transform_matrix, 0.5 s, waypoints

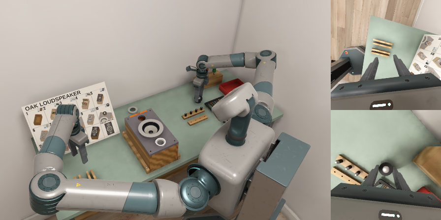R 528 -532 835, 0 0 -100, 17 -99 0, 51. L 600 303 988, 0 0 -100, 100 5 0, 56. Base. Camera -169 681 1990, 46 -58 -68, -77 -64 2
right matrix: 0.985 0.172 0.002 0.528 0.172 -0.985 0.002 -0.532 0.003 -0.002 -1.000 0.835; gripper: 0.051
left matrix: -0.050 0.999 0.003 0.600 0.999 0.050 0.000 0.303 0.000 0.003 -1.000 0.988; gripper: 0.056
base: 0.000 0.000 0.000

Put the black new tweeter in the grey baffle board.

right matrix: 0.985 0.173 0.002 0.529 0.173 -0.985 0.001 -0.531 0.002 0.000 -1.000 0.851; gripper: 0.047
